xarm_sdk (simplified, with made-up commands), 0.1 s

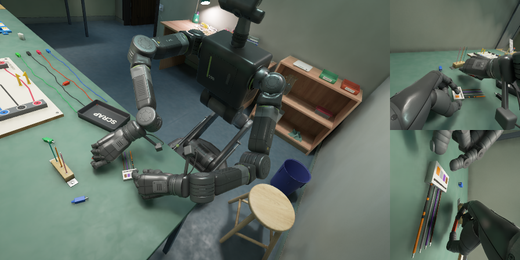R 685 -30 17, 32 -63 -70, 89 45 0, 18, tips 16 24 107, 17 68 108, 6 45 63, -10 43 56, -22 42 51. L 621 121 37, -18 -75 -63, -94 32 -10, 2, tips 15 -31 124, 21 -59 125, 5 -37 71, -9 -35 64, -20 -35 59. Base. Camera 859 400 597, -65 -37 -66, -66 71 24
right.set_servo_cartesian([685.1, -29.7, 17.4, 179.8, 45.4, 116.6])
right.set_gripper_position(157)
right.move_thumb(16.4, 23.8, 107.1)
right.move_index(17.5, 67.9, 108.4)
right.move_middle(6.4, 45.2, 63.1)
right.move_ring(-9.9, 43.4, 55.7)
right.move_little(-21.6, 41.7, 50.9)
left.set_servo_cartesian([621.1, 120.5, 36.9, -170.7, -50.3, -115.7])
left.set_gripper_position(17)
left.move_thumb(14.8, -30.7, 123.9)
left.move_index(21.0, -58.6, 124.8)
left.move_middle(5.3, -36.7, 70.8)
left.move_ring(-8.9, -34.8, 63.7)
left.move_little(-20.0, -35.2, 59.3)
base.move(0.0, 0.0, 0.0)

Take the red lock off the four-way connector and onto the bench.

right.set_servo_cartesian([685.7, -30.2, 4.6, 181.7, 48.2, 120.0])
right.set_gripper_position(22)
right.move_thumb(17.9, 45.7, 97.1)
right.move_index(21.8, 46.3, 96.3)
right.move_ring(-10.0, 43.7, 55.5)
right.move_little(-21.2, 41.7, 50.9)
left.set_servo_cartesian([620.9, 120.5, 35.7, -170.8, -50.3, -115.5])
left.set_gripper_position(20)
left.move_thumb(15.3, -30.4, 124.0)
left.move_middle(5.3, -36.5, 71.1)
left.move_ring(-9.1, -34.7, 63.8)
left.move_little(-19.5, -35.0, 59.6)
